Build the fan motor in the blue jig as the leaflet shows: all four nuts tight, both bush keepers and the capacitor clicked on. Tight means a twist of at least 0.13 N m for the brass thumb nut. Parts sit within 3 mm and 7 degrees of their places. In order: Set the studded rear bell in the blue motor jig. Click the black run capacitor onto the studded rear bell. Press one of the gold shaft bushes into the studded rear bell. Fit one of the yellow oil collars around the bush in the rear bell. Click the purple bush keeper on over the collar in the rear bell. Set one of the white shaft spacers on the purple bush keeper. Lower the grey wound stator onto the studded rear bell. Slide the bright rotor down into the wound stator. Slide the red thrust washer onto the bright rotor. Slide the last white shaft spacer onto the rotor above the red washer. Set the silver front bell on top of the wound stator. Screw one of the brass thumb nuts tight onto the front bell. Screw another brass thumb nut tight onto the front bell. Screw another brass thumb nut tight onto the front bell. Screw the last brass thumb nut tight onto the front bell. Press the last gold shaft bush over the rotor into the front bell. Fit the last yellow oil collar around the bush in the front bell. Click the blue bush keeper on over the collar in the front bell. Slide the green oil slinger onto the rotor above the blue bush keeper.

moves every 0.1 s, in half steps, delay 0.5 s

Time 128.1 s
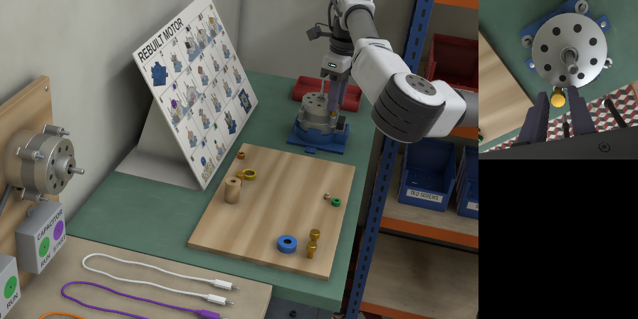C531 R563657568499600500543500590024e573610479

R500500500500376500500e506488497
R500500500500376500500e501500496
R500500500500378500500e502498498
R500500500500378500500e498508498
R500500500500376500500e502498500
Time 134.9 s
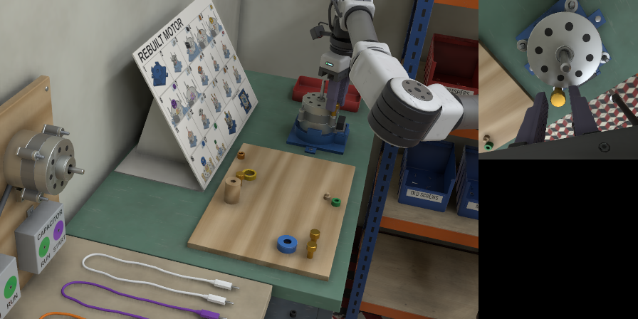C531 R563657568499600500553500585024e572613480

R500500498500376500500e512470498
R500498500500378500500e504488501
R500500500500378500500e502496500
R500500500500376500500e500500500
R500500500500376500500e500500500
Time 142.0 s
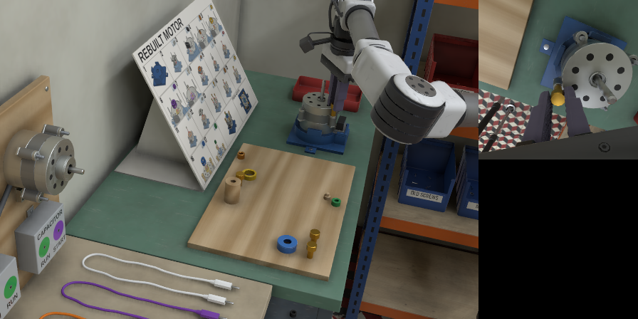C531 R563657568499600500471499596017e573611479

R500500500500498500510
R500500500500498500509
hold
R500500500500500500500
hold
hold
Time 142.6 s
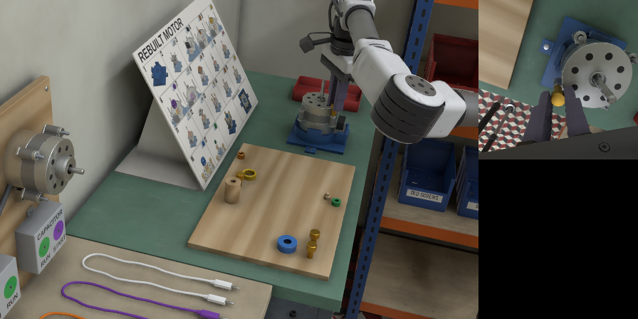C531 R563657568499600500466499594016e573611479

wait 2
R500482500500498500500
R495468495500494500505
R474468476500480500500
R452482453500464500500
R433492434500444500500
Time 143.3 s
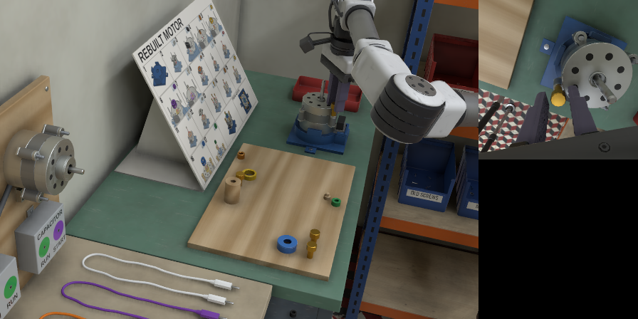C531 R563657568499600500466499594025e573611479

R423498425500430500500
R421500423500422500500
R424500427500422500500
R428500428500422500500
R430500430500420500500
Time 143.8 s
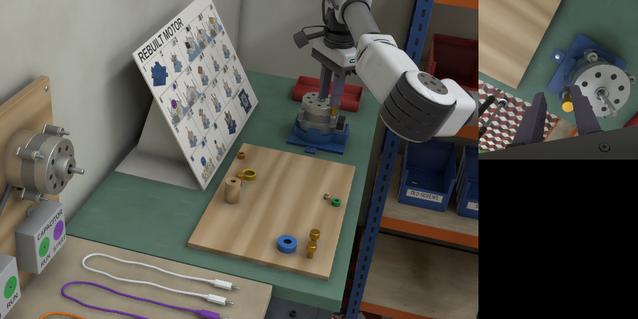C531 R557651561499600500449499586030e576608476

R430502432500420500500
R430504432498420500500
R430512430498422500500
R430520430500424502500
R438536439500432502500
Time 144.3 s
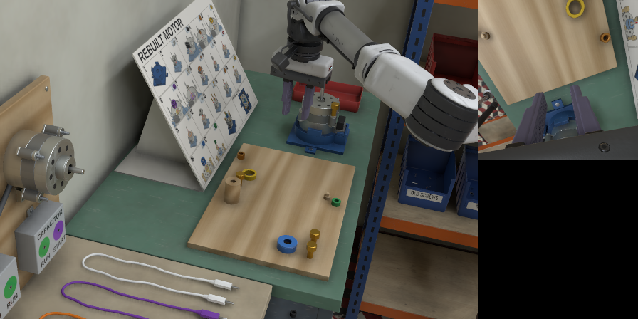C531 R537651542500600500406500534030e583606467

R450546451500444500500
R467552469498456500500
R481552481498468502500
R491544493500480502500
R498532498500490500500
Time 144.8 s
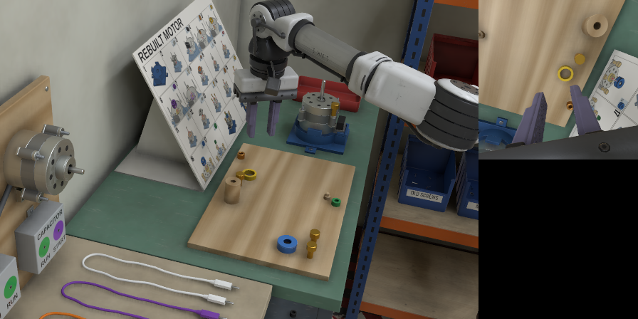C531 R520654524500600501406500465030e586605464

R500518502
hold
R500500500
hold
R500502500
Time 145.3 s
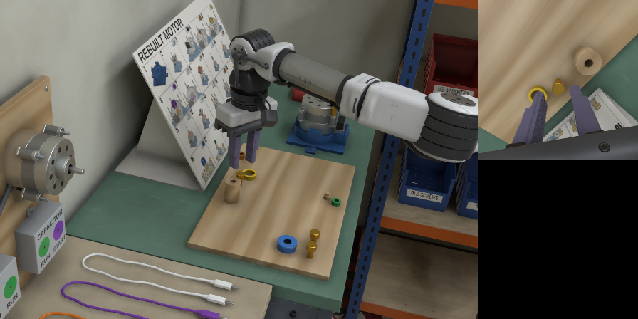C531 R513667518500600500422500437030e585610464

R500512500
R500524500
R500526500
R500522502
R498514502
R498508500
hold
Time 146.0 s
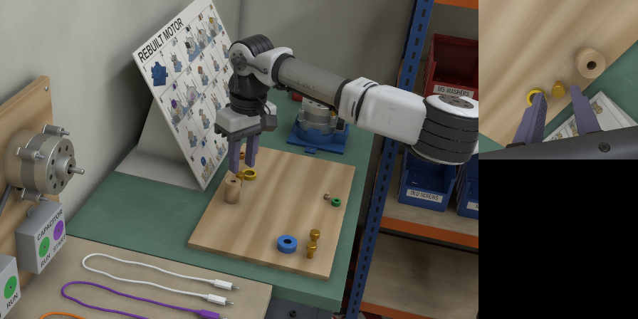C531 R513669518500600500422500437030e585611464

hold
R502500500500500500482
hold
hold
hold
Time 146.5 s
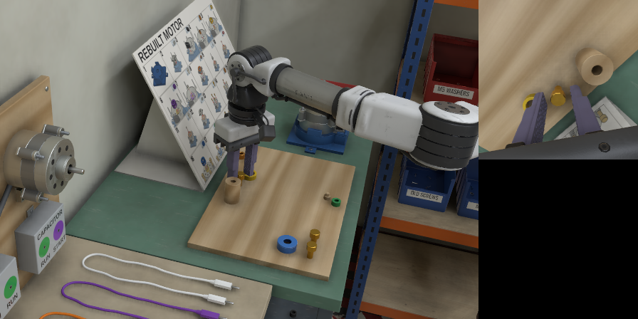C531 R513674519500600500422500437030e584614464

hold
hold
hold
hold
R500482500500496500495
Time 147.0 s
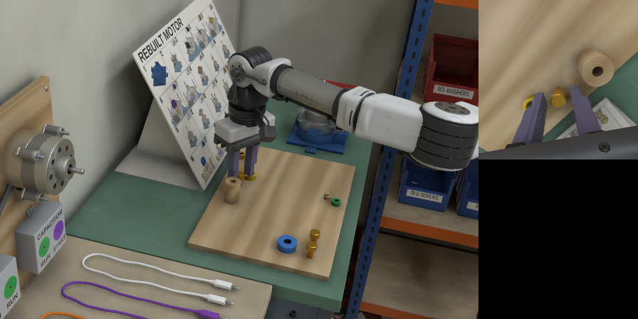C531 R513674519500600500422500437026e584614463

R504458499500492500500
R507434507500480500500
R514420522500466500500
R526416549500448500500
R538422575500436500500
R550440595500426500500e491452532
R557462604500420500500
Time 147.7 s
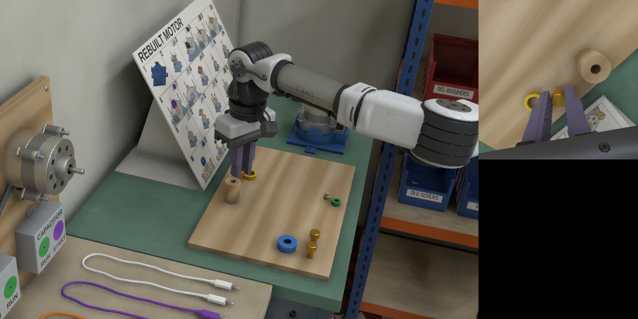C531 R513670519500600500424500435017e585612464

R560480608500418498500e478482538
R558490608500416498500e472490543
R558498610502416500500e463506548
R558500610500416500500e464498554
R560500608500418500500e461506561
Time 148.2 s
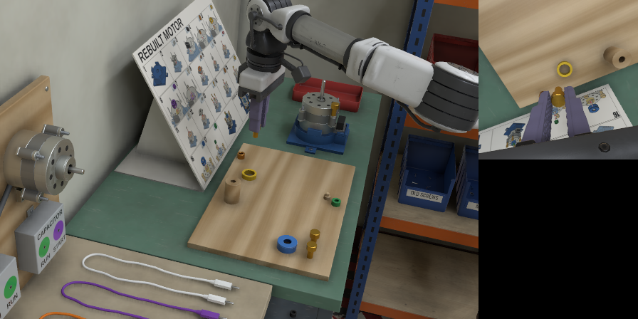C531 R521651533499600500462500408017e584599469

R557500606500424500500e464502566
R552500599502434500500e470498566
R546500588502446500500e470508564
R538504571500460500500e474512555
R529510556500470500500e481506546
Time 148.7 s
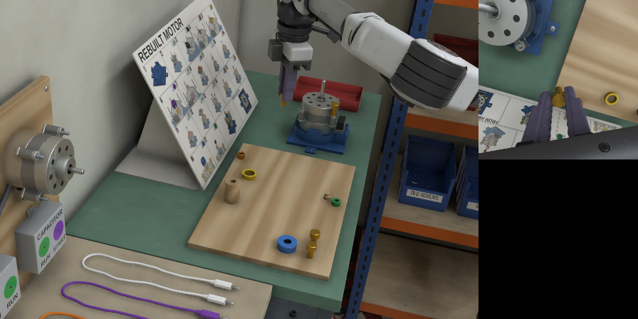C531 R536648561499600500534500406017e577596481

R520516535500480500500
R511520518500488500500
R505516507
hold
R500500500
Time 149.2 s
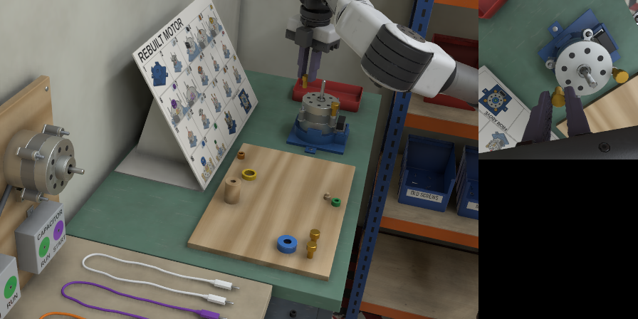C531 R549648585499600500577501437017e569597497

hold
hold
hold
R498504498
R495508497
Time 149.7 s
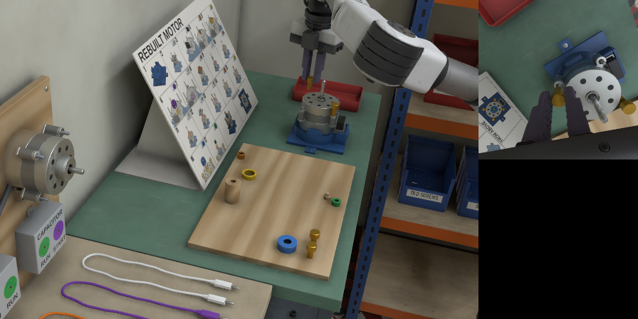C531 R552652590499600500583500445017e567597502

R497514496
R500516498
R500516500
R498512500
R498508500
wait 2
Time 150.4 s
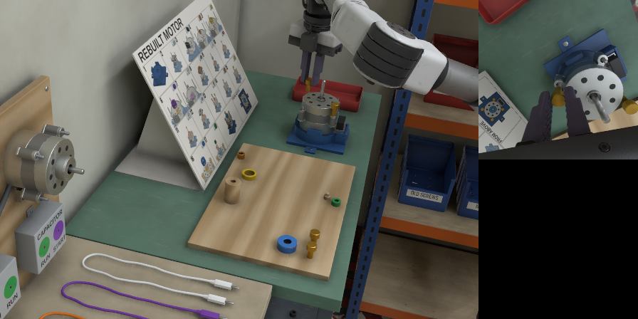C531 R551654590499600500583500445017e567598501

R498502500500548500500
R498502500502598500500
R498502500502624500500
R496502501500626500500
R496502503500626500500e490536502
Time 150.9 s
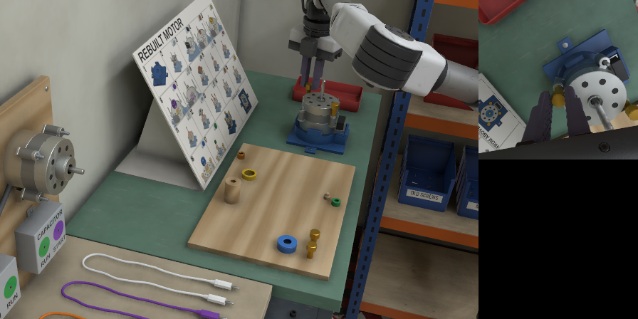C531 R552656590499600500583500445017e567599501

R496502503500626500500
R496502503502626500500
R496502503502622500500
R497502505502594500500
R497502505502564500500
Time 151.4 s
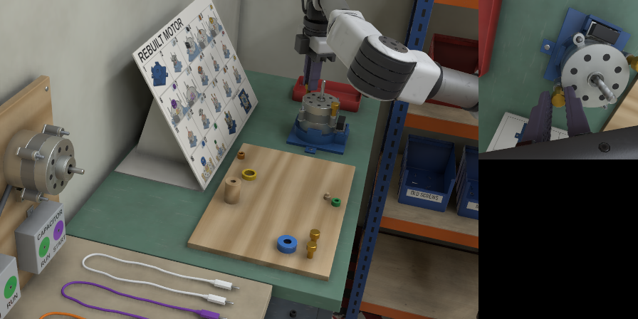C531 R552656589500600500522500402017e565604501

R499502504502546502500
R499502504502542502500
R499502506502542500500
R499502506502548500500
R499502506502576500500e502490500
